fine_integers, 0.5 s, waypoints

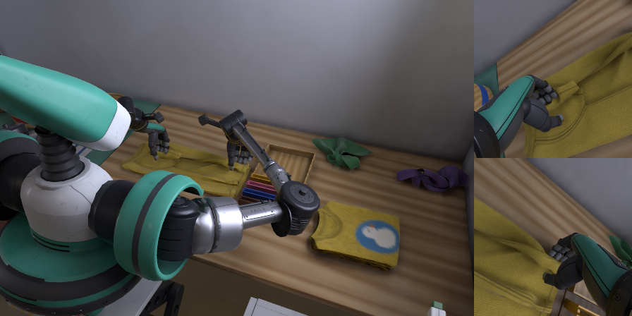R 548 -129 873, -21 7 -98, 98 1 -21, 36, tips 15 21 124, 21 72 125, 4 72 126, -12 73 122, -27 74 109. L 508 134 874, -21 -13 -97, -98 1 21, 36, tips 15 -21 124, 21 -72 125, 4 -73 125, -12 -73 122, -28 -75 109. Base. Camera -298 -504 1680, 70 30 -65, 37 -93 -3
54837,-12894,87315,-20768,-20821,1420,3632,1511,2100,12448,2100,7236,12523,429,7228,12569,-1242,7284,12188,-2740,7441,10922,50835,13446,87410,20547,-20450,-836,3636,1529,-2111,12420,2119,-7243,12541,407,-7252,12476,-1237,-7269,12166,-2750,-7472,10923,0,0,0

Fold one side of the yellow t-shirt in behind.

46936,-12837,87130,-20827,-20847,1537,3651,1500,2112,12448,2094,7189,12511,426,7210,12565,-1239,7290,12185,-2756,7495,10892,39858,13709,87205,20612,-20369,-926,3645,1522,-2089,12448,2102,-7314,12474,411,-7254,12474,-1292,-7216,12197,-2744,-7491,10923,-9,1,0
